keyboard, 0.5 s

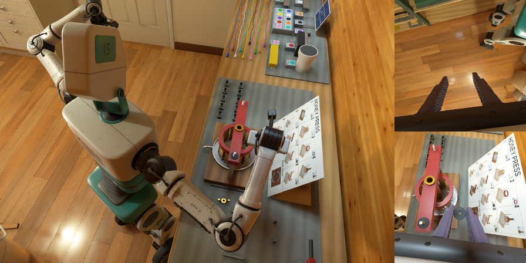R 256 864 557, 17 87 47, 95 -1 -31, 30. L -424 858 1072, 0 100 0, -29 0 -96, 62. Base. Camera 1178, 0 81 59, 100 0 0

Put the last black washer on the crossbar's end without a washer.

R> a32 f3 w115 q4 x30
